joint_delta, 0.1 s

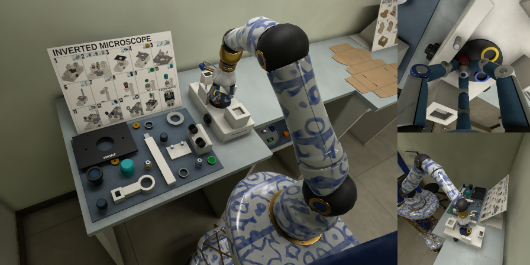R joints -22 42 -36 92 29 56 56, 564 -28 99, 0 0 -100, 17 -99 0, 20, tips 0 -19 146, 15 9 145, -15 9 146. Torso joints 577. Base. Camera 14 436 754, 50 -37 -78, -44 -89 14

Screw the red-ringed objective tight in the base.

R499498499500499501500503t500499499i502501499m499501499 B500500500
